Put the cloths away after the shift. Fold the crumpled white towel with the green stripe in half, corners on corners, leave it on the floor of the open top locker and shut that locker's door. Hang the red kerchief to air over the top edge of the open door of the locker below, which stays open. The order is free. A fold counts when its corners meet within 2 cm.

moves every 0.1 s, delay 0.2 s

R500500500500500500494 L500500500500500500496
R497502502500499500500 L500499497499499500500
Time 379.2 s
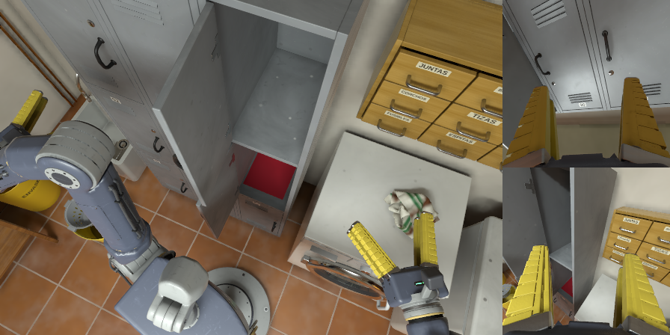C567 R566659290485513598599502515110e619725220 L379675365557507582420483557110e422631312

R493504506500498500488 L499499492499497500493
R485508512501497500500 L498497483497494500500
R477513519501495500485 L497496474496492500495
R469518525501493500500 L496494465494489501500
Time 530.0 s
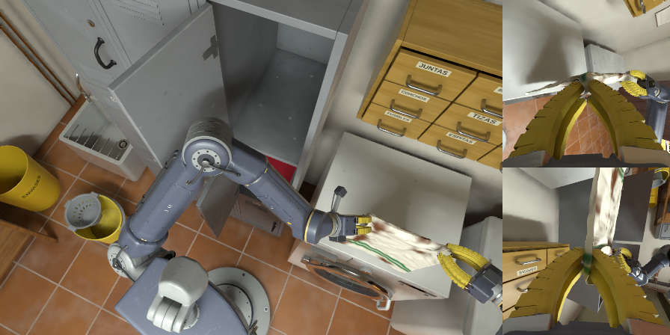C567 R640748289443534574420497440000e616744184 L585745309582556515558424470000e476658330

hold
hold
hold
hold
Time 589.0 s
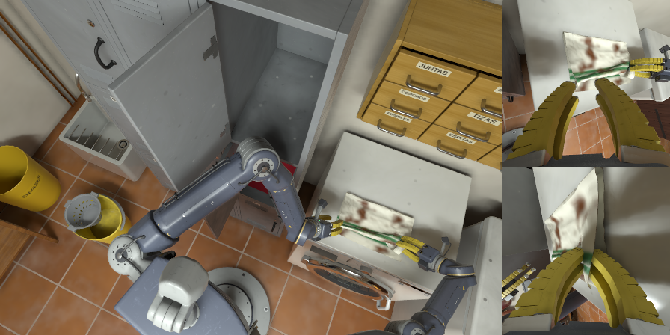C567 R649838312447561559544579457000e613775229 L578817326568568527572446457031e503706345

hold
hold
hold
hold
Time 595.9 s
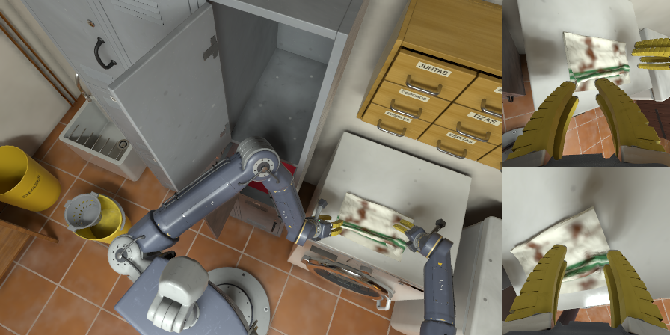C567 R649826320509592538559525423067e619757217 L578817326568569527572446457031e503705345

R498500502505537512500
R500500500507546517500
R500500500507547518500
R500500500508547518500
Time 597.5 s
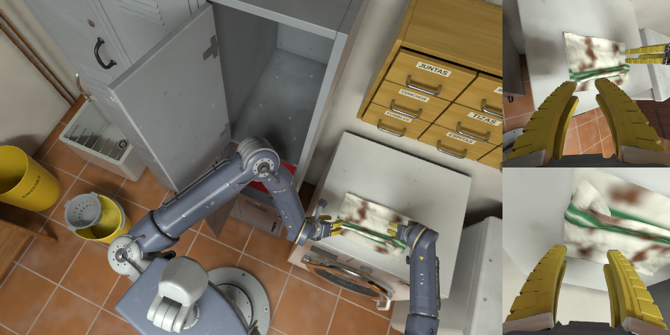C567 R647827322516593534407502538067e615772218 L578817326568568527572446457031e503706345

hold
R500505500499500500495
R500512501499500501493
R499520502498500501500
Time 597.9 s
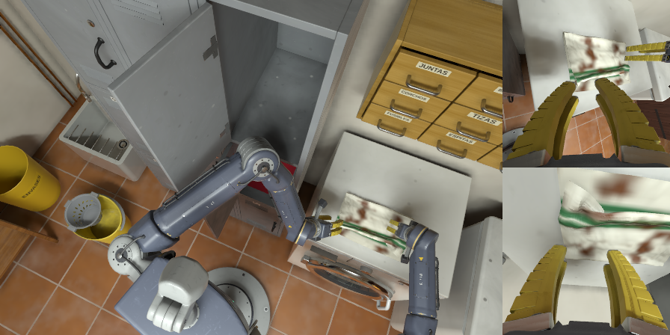C567 R647827322515593534409500541067e615773219 L578817326568568527572446457031e503705345

R499524502498500501500
R499523503498500500500
R500518502
R500511501
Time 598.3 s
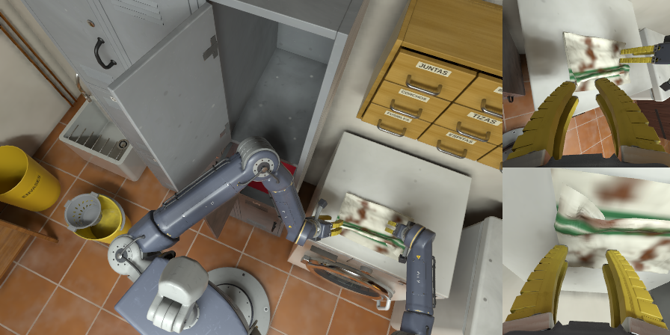C567 R647835323514594532409499541061e614777222 L578817326568568527572446457031e503705345

R500507500
hold
R500501500
hold
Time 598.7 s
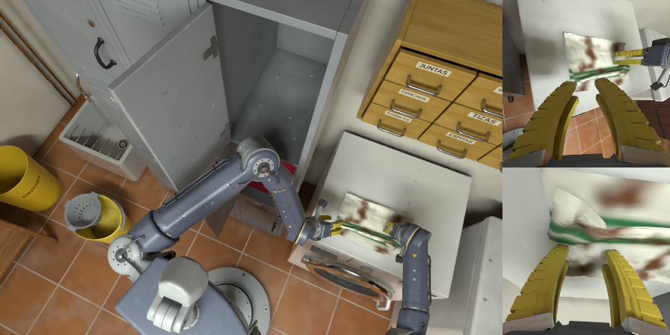C567 R647840323514594531409500541061e613778223 L578817326568568527572446457031e503705345

hold
R500501501
R500503501
R501504501
R501504501
R500504502
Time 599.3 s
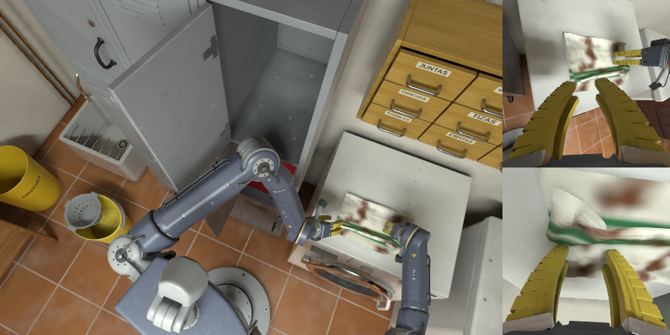C567 R647841324514594531409500541061e613779223 L578817326568569527572446457031e503705345

R500504501
R500505501
hold
hold
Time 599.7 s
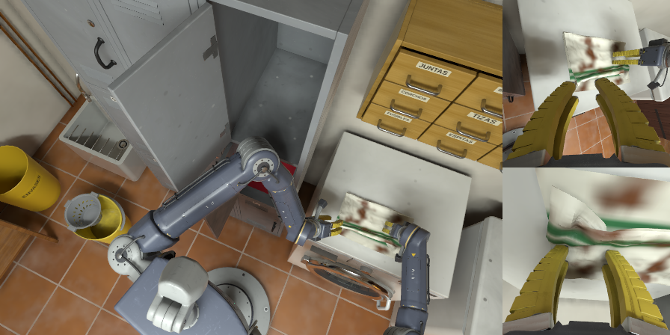C567 R647841324514594531409500541061e612779224 L578816326568568527572446457031e503705345

hold
R500505500500500500490
hold
hold
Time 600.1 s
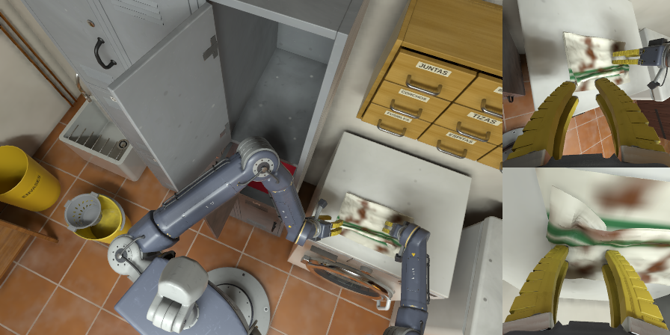C567 R647841324515594531409500541061e612779224 L578816326568568527572446457031e503705345

hold
R500504499
R500505499500500501496
hold
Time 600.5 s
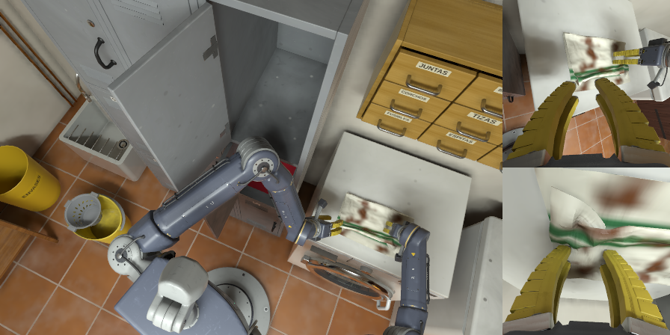C567 R647841325515594531409500541053e612779224 L578816326568568527572446457031e503705345

hold
R500505499500500500490
R500505500500500500490
R500505500500500500494
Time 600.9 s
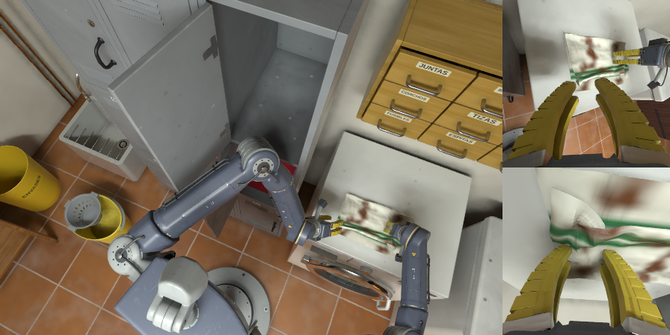C567 R647841324514594531409500541045e612779224 L578816326568568527572446457031e503705345

hold
R500506499
hold
R500505499500500500490
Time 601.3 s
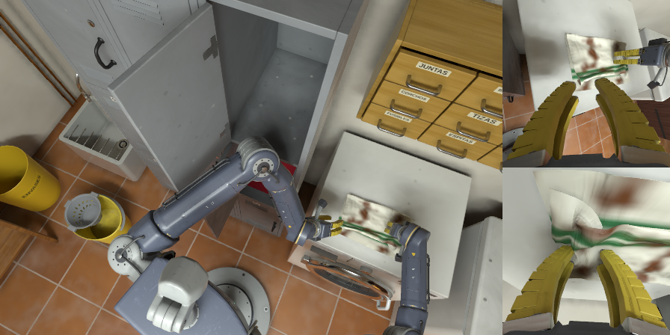C567 R647841325514594531409500541041e612779224 L578816326568568527572446457031e503705345

R500505499500500501490
R500506499500500501494
hold
R499505500500500500500
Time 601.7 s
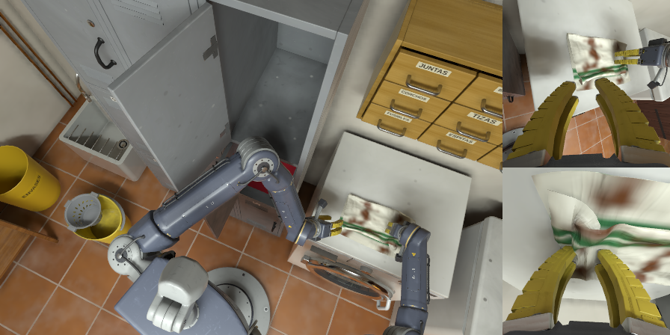C567 R648841324514594531409500541031e612779224 L578816326568568527572446457031e503705345

hold
R499505500500500500490
R499505499500500500490
hold
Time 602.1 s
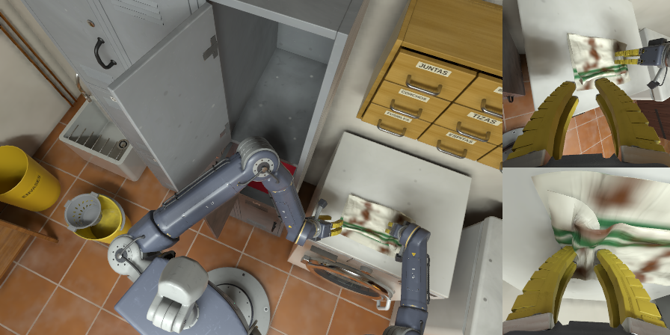C567 R648841325514594531409500541025e612779224 L578816326568568527572446457031e503705345

R500505499500500501496
hold
hold
R500505500500500500490
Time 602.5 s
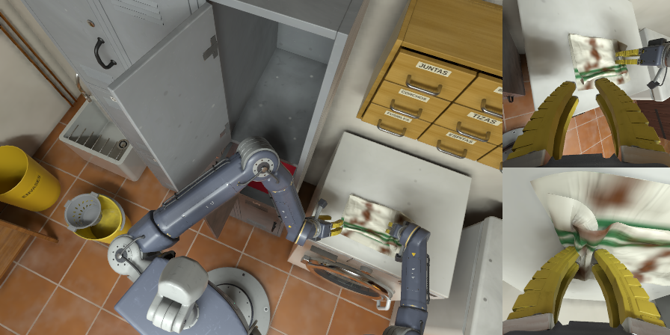C567 R648842325514594531409500541022e612779224 L578816326568568527572446457031e503705345

R500506500500500500490
R499505500500500500494
hold
R500505499
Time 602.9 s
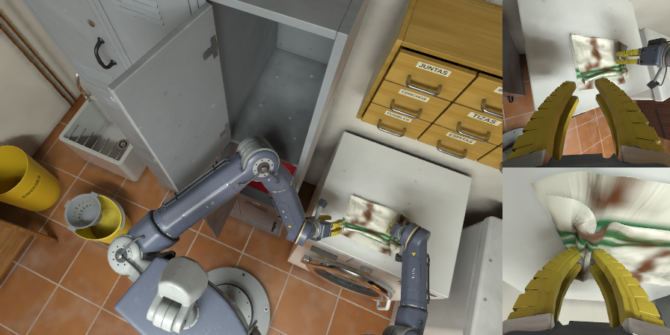C567 R648842325514594531409500541013e612779225 L578816326568568527572446457031e503705345

hold
R500506499500501500494
R500506500500501500494
R499505500
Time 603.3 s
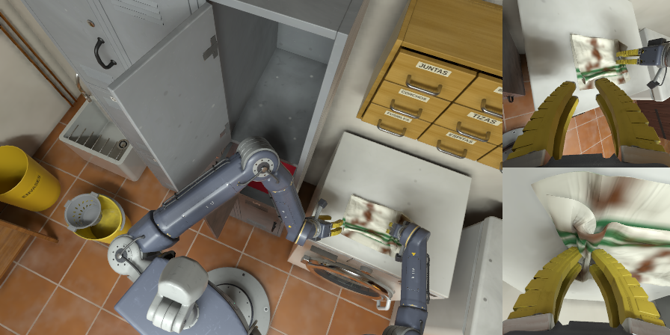C567 R648842325514594531409501541007e612779225 L578816326568568527572446457031e503705345

hold
hold
R500505499500500501490
hold
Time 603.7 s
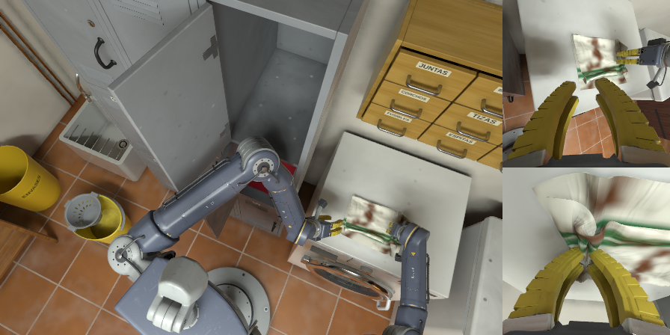C567 R648842325515594531409501541006e612779225 L578816326568568527572446457031e503705345

R500505500
hold
hold
hold
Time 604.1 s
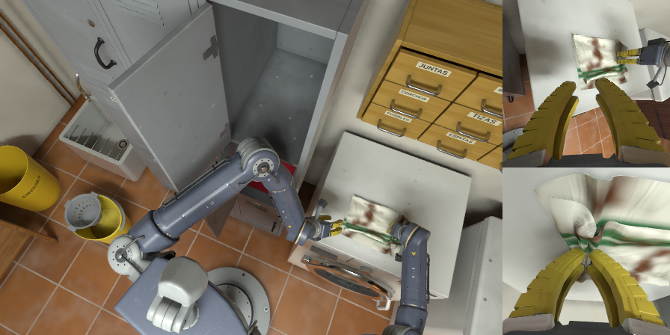C567 R648842325514594531409500541002e612779225 L578816326568568527572446457031e503705345

hold
R499502500
R498498500
R497490500500499500500
R496481501
R495472502
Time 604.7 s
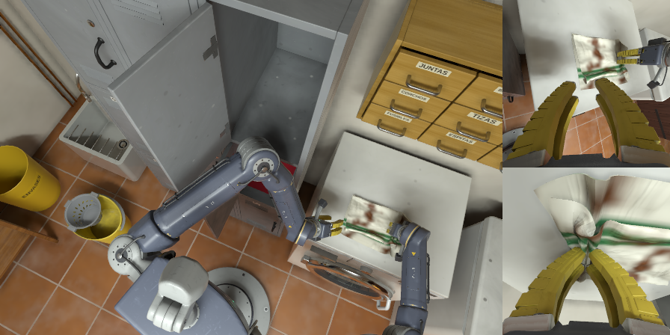C567 R647840325514594531409500541002e613779225 L578817326568569527572446457031e503705345

R492465502499499500500
R490457503499497499500
R488454504499497499500
R487452504500497499500
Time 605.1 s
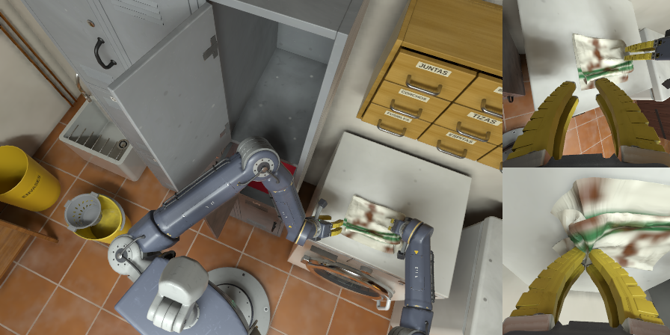C567 R644826326514594531408501539002e615772224 L578817326568569527572446457031e503705345

R486451504500497499500
R486450504500496500500
R486450504499496500500
R487451504499497499500
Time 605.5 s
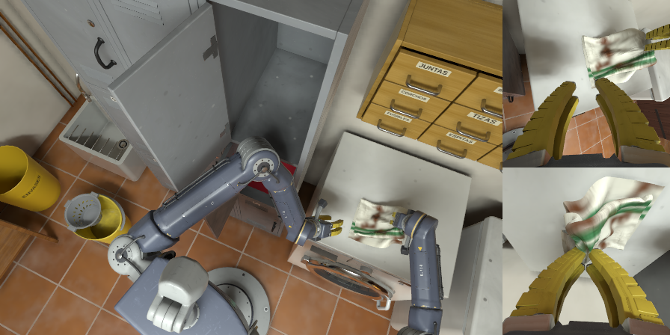C567 R638805327514594531406503535002e618762224 L578817326568569527572446457031e503705345

R487452504500497499500
R488456504500497499500
R490463503500497499500
R492473503
